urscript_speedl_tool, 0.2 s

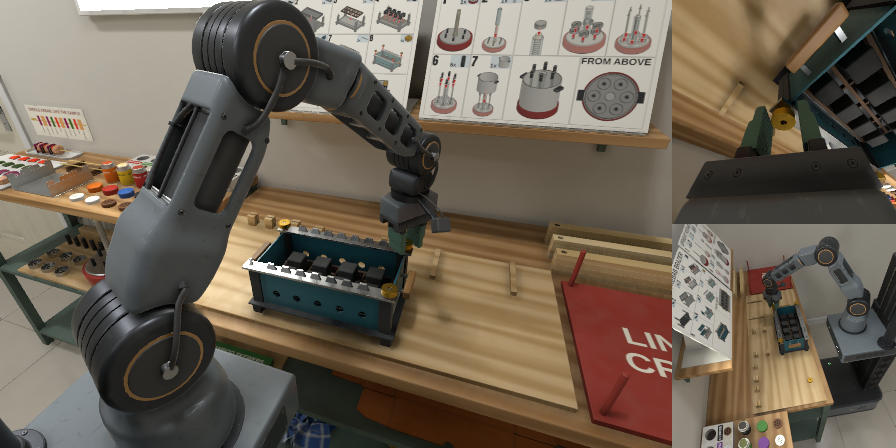R 127 411 603, 0 100 0, -85 0 -52, 33. Base. Camera 560, -1 52 85, 100 3 0

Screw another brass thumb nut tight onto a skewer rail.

speedl(in_tool([0.000, -0.001, -0.003, 0.01, 0.00, -2.03]), a=5)
rq_move(164)
set_base([0.000, 0.000, 0.00])
